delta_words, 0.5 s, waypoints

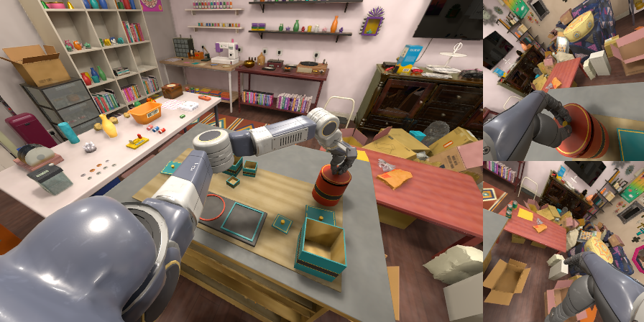R 633 205 108, -1 100 0, 76 1 64, 96, tips 15 -12 123, 21 106 124, 4 106 125, -13 107 122, -28 104 102. L 341 435 462, 5 100 3, -96 6 -28, 4, tips 16 -35 124, 24 -52 125, 6 -55 125, -10 -43 56, -22 -42 51. Base. Head 36 40. Camera 586, 0 64 76, 100 0 0

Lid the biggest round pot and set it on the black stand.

R left 1 up 1 near 1 L left 2 up 7 tipaway 0 close 4t500491497i499504498m500505497r500500500l501500500 E499500
